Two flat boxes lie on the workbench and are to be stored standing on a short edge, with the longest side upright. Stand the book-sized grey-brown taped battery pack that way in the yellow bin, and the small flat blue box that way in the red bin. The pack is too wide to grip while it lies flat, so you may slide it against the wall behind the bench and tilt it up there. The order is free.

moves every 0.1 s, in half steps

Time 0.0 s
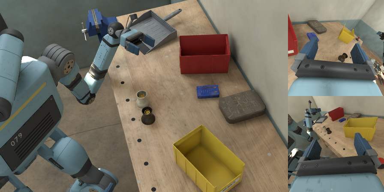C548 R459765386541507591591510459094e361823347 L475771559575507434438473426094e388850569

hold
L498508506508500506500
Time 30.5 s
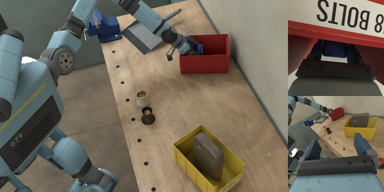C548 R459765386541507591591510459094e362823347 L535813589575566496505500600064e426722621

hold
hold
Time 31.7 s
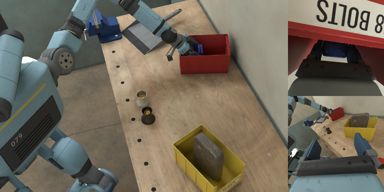C548 R459765386541507591591510459094e362824347 L535813589576565496505500600064e426722621

hold
hold
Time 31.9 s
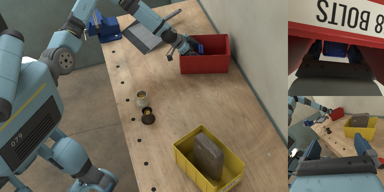C548 R459765386541507591591510459094e362824347 L535813589576565496505500600073e426722621

hold
hold
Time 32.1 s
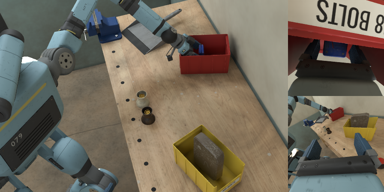C548 R459765386541507591591510459094e362824347 L535813589576565496505500600082e426722621

L499486502499500502500
L499464502
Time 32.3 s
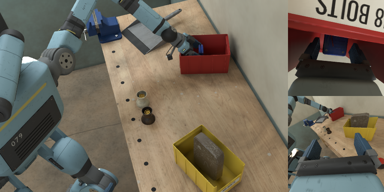C548 R459765386541507591591510459094e362824347 L535810590575566496505500600082e426721620

L498442499
L498426499
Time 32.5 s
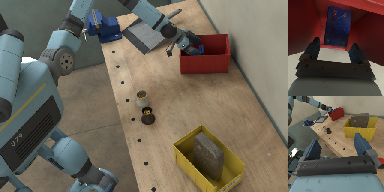C548 R459765386541507591591510459094e362824347 L535803590575566496505500600082e425715619

L495420496
L489418494
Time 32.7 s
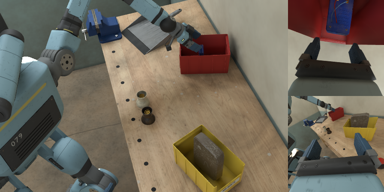C548 R459765386541507591591510459094e362824347 L534794589575566496505500600082e423706615

L477422490
L462426483
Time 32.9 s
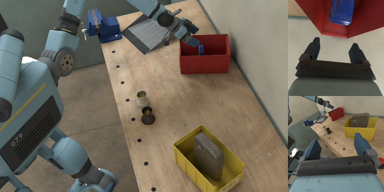C548 R459765386541507591591510459094e362824347 L531786588575566496505500600082e420696610

L455436482
L457448484
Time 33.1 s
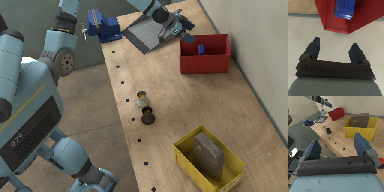C548 R459765386541507591591510459094e362824347 L526779586575566496505500600082e415689606

L470468489
L488488496
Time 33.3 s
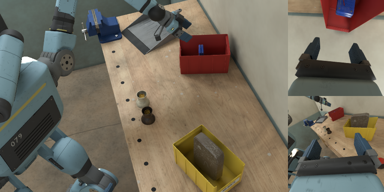C548 R459765386541507591591510459094e362824347 L523776585575566496505500600082e411684604

L500500500
hold
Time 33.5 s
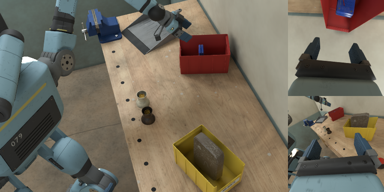C548 R459765386541507591591510459094e362824347 L523776585575566496505500600082e411684604

hold
hold
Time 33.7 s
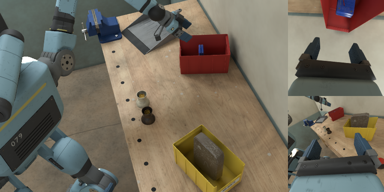C548 R459765386541507591591510459094e362824347 L523776585575566496505500600082e411684604

hold
hold
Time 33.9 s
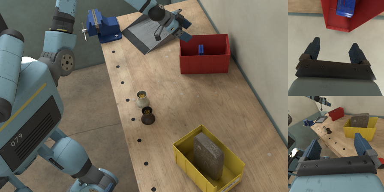C548 R459765386541507591591510459094e362824347 L523776585575566496505500600082e411684604

hold
hold
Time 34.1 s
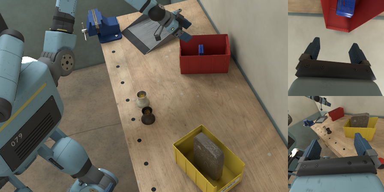C548 R459765386541507591591510459094e362824347 L523776585575566496505500600082e411684604

hold
hold
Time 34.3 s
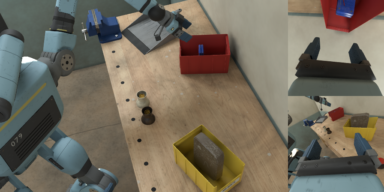C548 R459765386541507591591510459094e362824347 L523776585575566496505500600082e411684604

done
